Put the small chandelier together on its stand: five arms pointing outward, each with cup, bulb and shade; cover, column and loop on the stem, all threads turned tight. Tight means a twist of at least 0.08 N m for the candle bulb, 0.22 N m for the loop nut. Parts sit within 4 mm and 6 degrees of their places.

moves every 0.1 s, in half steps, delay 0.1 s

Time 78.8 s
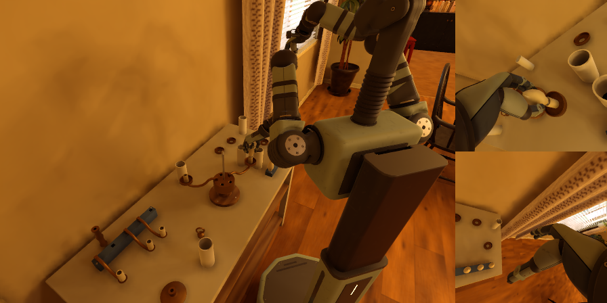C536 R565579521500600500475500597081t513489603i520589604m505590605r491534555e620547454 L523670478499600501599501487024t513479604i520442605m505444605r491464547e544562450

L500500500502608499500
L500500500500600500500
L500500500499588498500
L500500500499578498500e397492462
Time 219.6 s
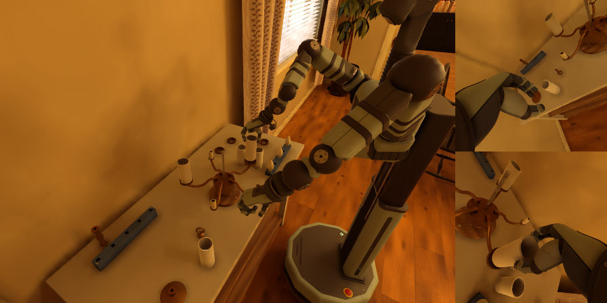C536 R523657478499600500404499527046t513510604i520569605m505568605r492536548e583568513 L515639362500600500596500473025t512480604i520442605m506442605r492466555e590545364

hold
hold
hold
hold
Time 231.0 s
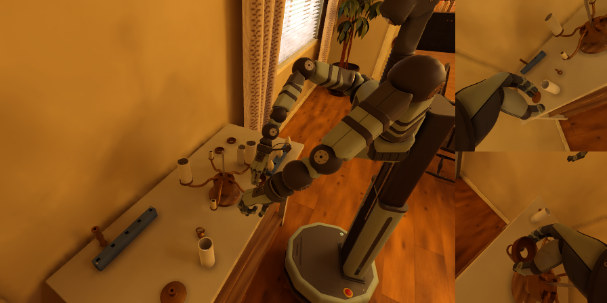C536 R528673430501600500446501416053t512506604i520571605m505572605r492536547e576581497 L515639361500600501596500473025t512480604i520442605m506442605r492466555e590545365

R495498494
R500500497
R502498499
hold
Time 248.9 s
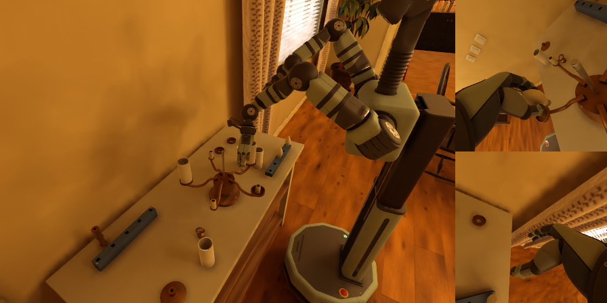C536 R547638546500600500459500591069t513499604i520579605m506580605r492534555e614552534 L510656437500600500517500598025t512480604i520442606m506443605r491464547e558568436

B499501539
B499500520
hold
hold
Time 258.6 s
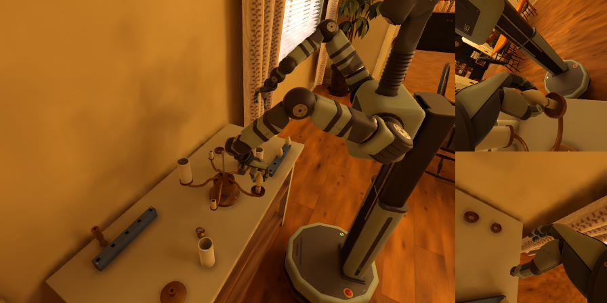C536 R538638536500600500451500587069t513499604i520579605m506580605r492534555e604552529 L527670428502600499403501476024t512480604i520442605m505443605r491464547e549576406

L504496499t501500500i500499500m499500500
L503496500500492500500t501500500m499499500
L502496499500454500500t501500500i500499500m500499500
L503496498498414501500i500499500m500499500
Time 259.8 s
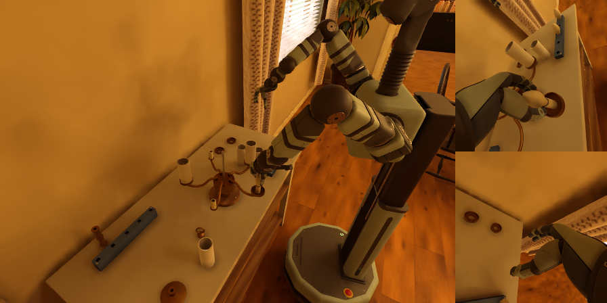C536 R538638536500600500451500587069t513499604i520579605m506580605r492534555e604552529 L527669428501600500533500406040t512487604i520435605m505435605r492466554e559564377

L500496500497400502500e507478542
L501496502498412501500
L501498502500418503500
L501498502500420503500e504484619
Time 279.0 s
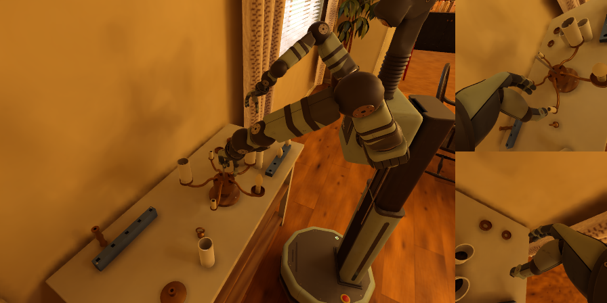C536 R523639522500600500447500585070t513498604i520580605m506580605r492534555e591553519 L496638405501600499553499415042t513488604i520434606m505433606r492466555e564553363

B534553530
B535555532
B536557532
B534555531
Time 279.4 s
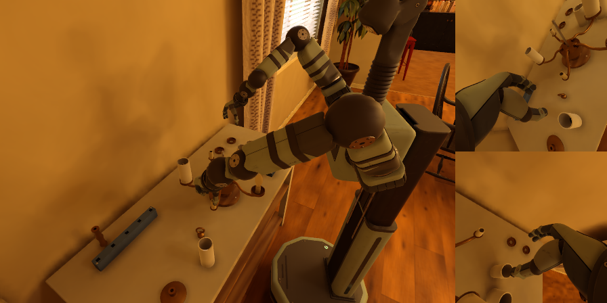C536 R496639491500600500439500579070t513498604i520580605m506580605r492534555e565553496 L480639372501600500561499420042t513488604i520434606m505433606r492466555e552553338

B532551530
B530546527
B526540523
B520532518
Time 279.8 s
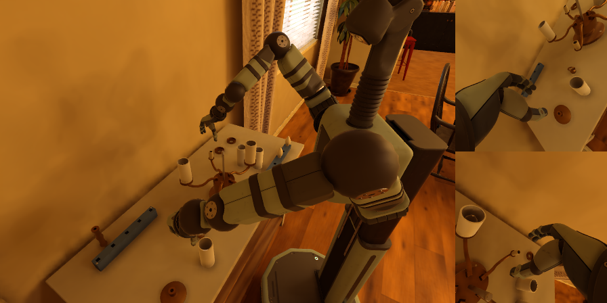C536 R474638460500600500433500574070t513498604i520580605m506580605r492534555e542552471 L468639340501600500567500426042t513488604i520434606m505433606r492466555e543552312

B514522513
B508512507
hold
hold
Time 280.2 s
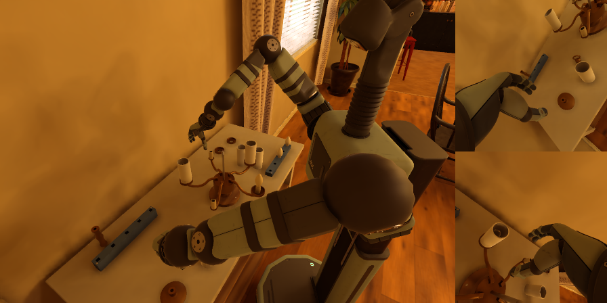C536 R466638447500600500430500572070t513498604i520580605m506580605r492534555e532552459 L464639328501600500570500428042t513488604i520434606m505433606r492466555e540552300

R504500505
hold
hold
hold
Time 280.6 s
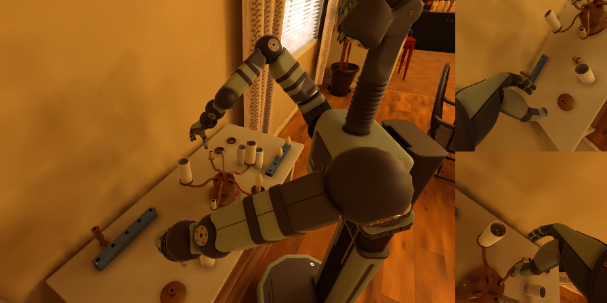C536 R467639449500600500430500572070t513498604i520580605m506580605r492534555e532553458 L465638329501600500569499428042t513488604i520434606m505433606r492466555e539553300

hold
hold
hold
R506506515
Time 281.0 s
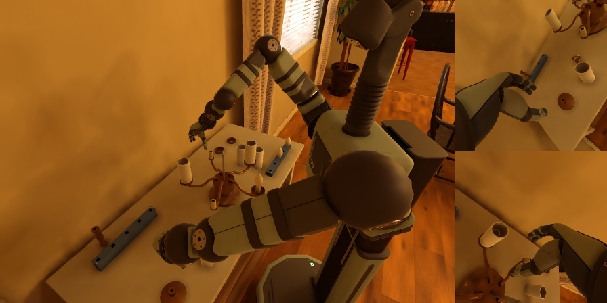C536 R467639448500600500430500572070t513498604i520580605m506580605r492534555e532553458 L464639329501600500570499428042t513488604i520434606m505433606r492466555e539553299

R510514527500498500500
R515526546500496500500
R520534567500496500500
R529546588500494500500
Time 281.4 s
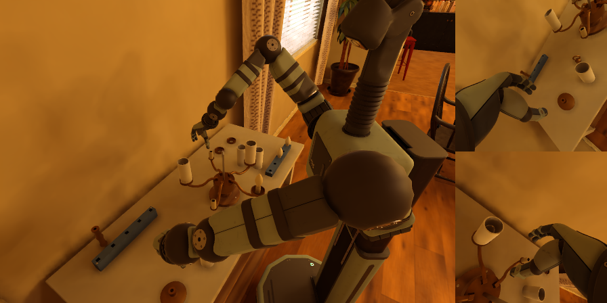C536 R468643455500600500429500570070t513498604i520580605m506580605r492534555e532554463 L464639328501600500569499428042t513488604i520434606m505433606r492466555e539553299

R532554603500494500500
R535558611500494500500
R534558612498492501500
R534558612498492501500e551554595
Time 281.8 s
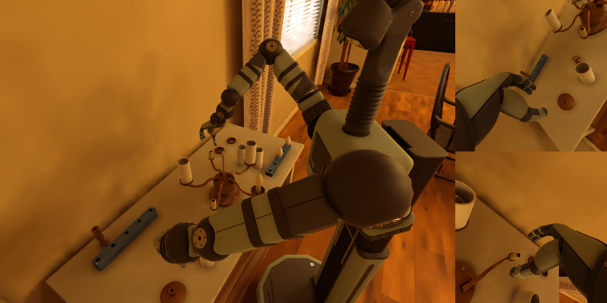C536 R475654477500600500426500567070t513498604i520580605m506580605r492534555e538559479 L464638329501600500569499428042t513488604i520434606m505433606r492466555e539553299

R535558611500492500500e555560587
R534558609500492500500e556560575
R534558609501492502500e558560564
R534558609501492502500e555560554
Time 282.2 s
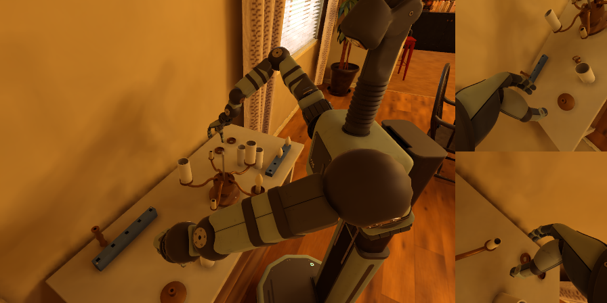C536 R481667501500600499422501563070t513498604i520580605m506580605r492534555e550571498 L464638329501600500569499428042t513488604i520434606m505433606r492466555e539553299

R533558608500492500500e551560545
R533556608500494500500e541556534
R534558609502494499500e528552524
R533558608503492500500e522554519
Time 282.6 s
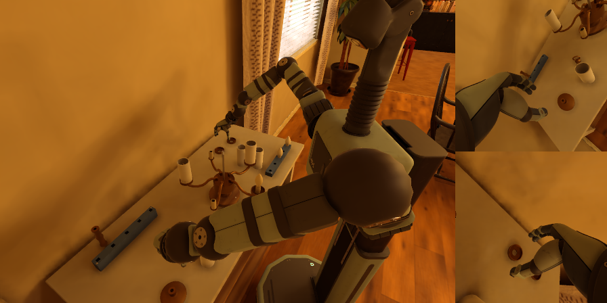C536 R488680525500600499419501559070t513498604i520580605m506580605r492534555e561584508 L465638329501600500569499428042t513488604i520434606m505433606r492466555e539553299

R533556605501492502500
R532548596501494502500
R529542586500494500500
R527538580
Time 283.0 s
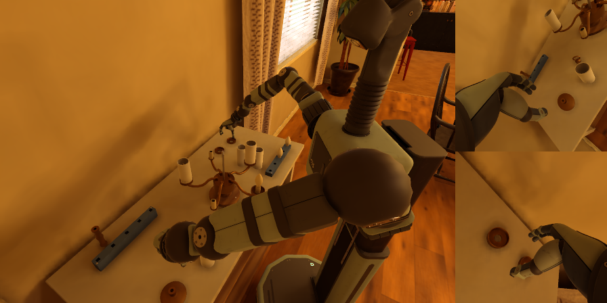C536 R494691547500600500416500554070t513498604i520580605m506580605r492534555e565595512 L464638329501600500570499428042t513488604i520434606m505433606r492466555e539553299

R525534574501496502500
R521528564
R515520544503498500500
R512514526502498499500
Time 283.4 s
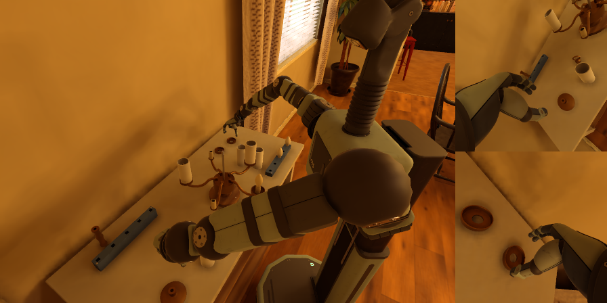C536 R498699562500600499414500552070t513498604i520580605m506580605r492534555e560605511 L464638329501600500569499428042t513488604i520434606m505433606r492466555e539553299

R510506513
R505502504
R503498500
hold
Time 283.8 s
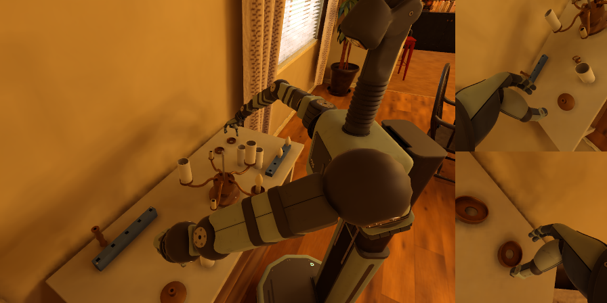C536 R499701564500600499414500551070t513498604i520580605m506580605r492534555e558609510 L464638329501600500569499428042t513488604i520434606m505433606r492466555e539553299

hold
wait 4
R504496495
R502494493
hold
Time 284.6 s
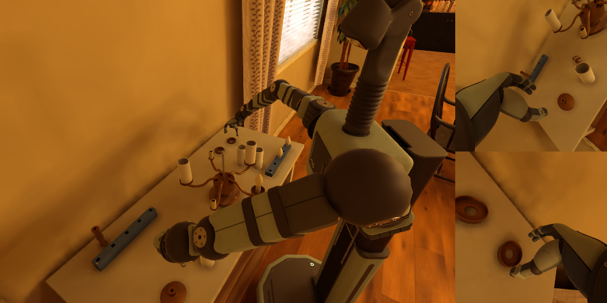C536 R499701564500600500414500551070t513498604i520580605m506580605r492534555e558609510 L464638329501600500570499428042t513488604i520434606m505433606r492466555e539553299

hold
hold
R500508497
R500522497
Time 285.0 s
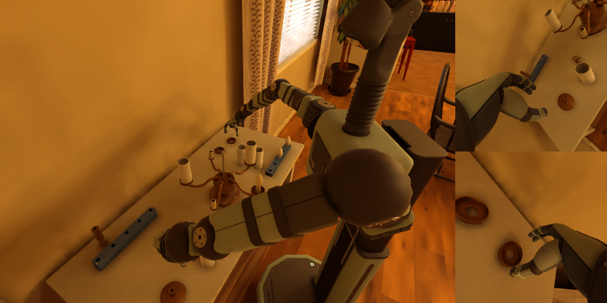C536 R499700564500600500414500551070t513498604i520580605m506580605r492534555e558608511 L464638329501600500569499428042t513488604i520434606m505433606r492466555e539553299

R500540497501500502500
R499552498
R500544497
R502528496
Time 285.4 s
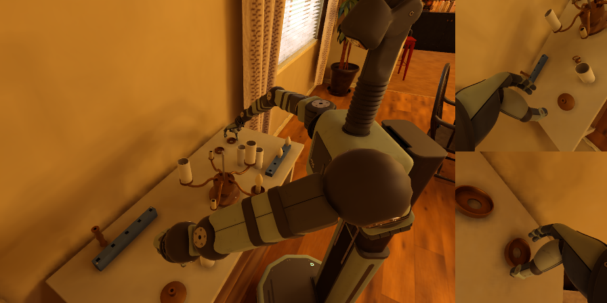C536 R499710564500600500414500551070t513498604i520580605m506580605r492534555e554616508 L464638329501600500570499428042t513488604i520434606m505433606r492466555e539553299

R503512498
R503502498
hold
hold
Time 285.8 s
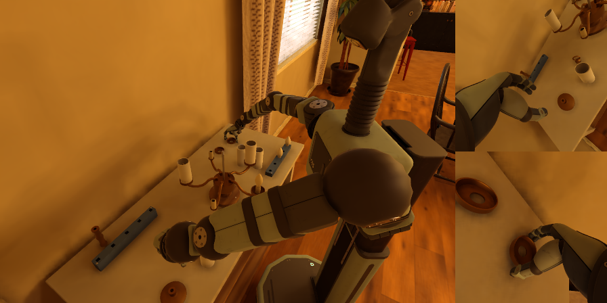C536 R499713564500600500414500551070t513498604i520580605m506580605r492534555e553621507 L465638329501600500569499428042t513488604i520434606m505433606r492466555e539553299

hold
Rt500504500i499497500m500497500
Rt500508500i499494500m500493500
Rt500510500i500491500m500490500
Rt500505500i500490500m500495500
Rt499500500i500496500
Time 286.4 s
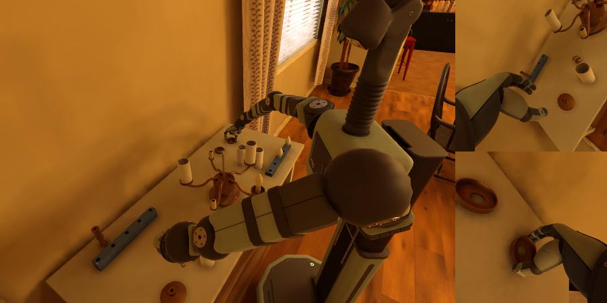C536 R499713564500600500414500551056t513505604i520573605m506573606r492534555e553621507 L464638329501600500569499428042t513488604i520434606m505433606r492466555e539553299

Rt500510500m500497499
Rt501521499i499495500m500492499r500500498
Rt502528497i499490500m499488498
R502492496500498500500i499488500r500500498
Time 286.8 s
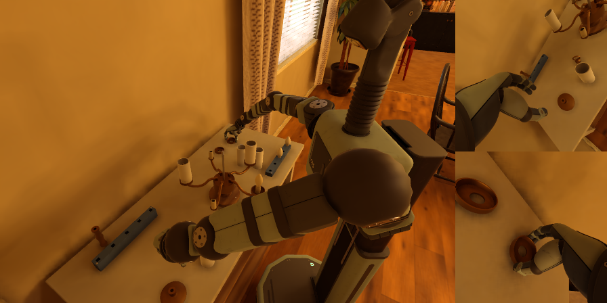C536 R499713564500600500414500551054t512507605i520573605m506572605r492534554e553621507 L464638329501600500569499428042t513488604i520434606m505433606r492466555e539553299

R500484493t502525496i499487499m500486497r500500498
R498470484500494500500r500500498
R494452472500490500500r500500498
R491440462500486500500
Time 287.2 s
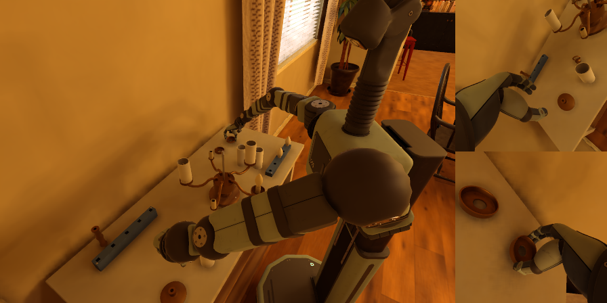C536 R498709562500600500412500548053t513507605i520573605m505572605r492534552e554617508 L464638329501600500569499428042t513488604i520434606m505433606r492466555e539553299

R488438457500484500500m500487498r500500498
R487436455500484500500
R483434450498482501500e522442503
R479428446498480501500r500501498e505430494
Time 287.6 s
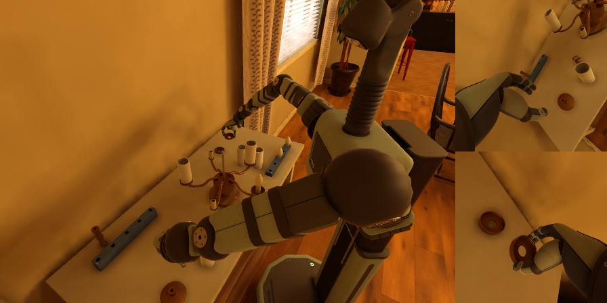C536 R496696553500600500408500538053t513507605i520573605m505572605r492534550e560603511 L465638329501600500570499428042t513488604i520434606m505433606r492466555e539553299

R480420443500478500500
R477418432500476500500
R476426421500472500500
R472440409500472500500r500501499
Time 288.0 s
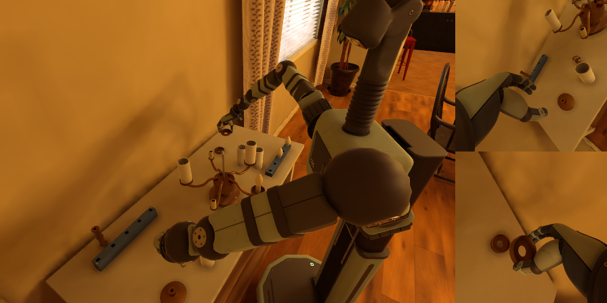C536 R491681541500600500402500522053t513507605i520573605m505572605r492535548e561588509 L464638329501600500570499428042t513488604i520434606m505433606r492466555e539553299

R469456401500472500500
R464474392498470501500
R463488383498470501500e471482482
R463496383500472500500e466490481
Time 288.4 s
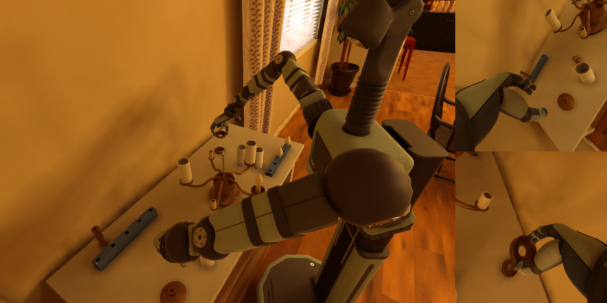C536 R484673519500600500400500500053t513507605i520573605m505572605r492536547e558577504 L464638329501600500569499428042t513488604i520434606m505433606r492466555e539553300

R464496385500472500500
R468496397500474500500
R473496413500480500500
R483498440498486501500
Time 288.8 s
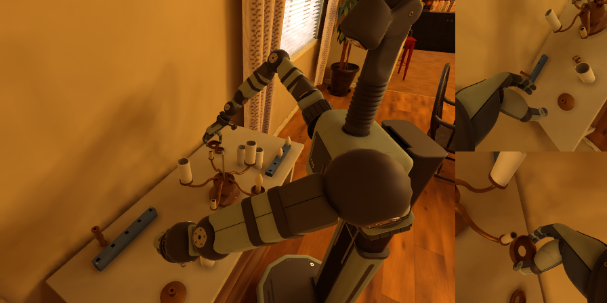C536 R476673496500600500402500481053t513507605i520573605m505572605r492536547e550574500 L464638329501600500570499428042t513488604i520434606m505433606r492466555e539553300

R491498462498492501500
R496498481500496500500
R498498491500498500500
hold
